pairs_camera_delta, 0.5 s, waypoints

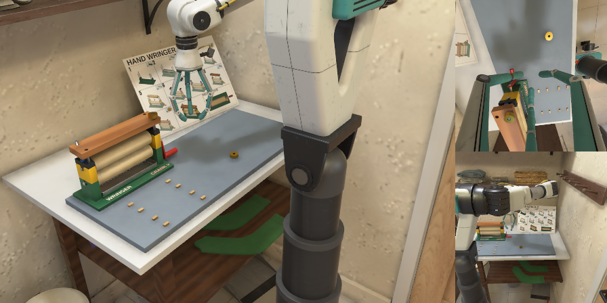R -105 -108 1262, 2 87 49, 20 48 -86, 40, tips 0 -26 200, 23 13 199, -23 13 199. Base. Camera 706, -3 -87 -49

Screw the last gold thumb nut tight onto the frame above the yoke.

position x=+125 y=+89 z=+78 rotation rx=-0.7 ry=-28.2 rz=-16.3 grip=-1 thumb thumb_x=+0 thumb_y=+0 thumb_z=+0 index index_x=-1 index_y=+0 index_z=+0 middle middle_x=+0 middle_y=+0 middle_z=+0 | base forward=+0 left=+0 turn_left=+0.0
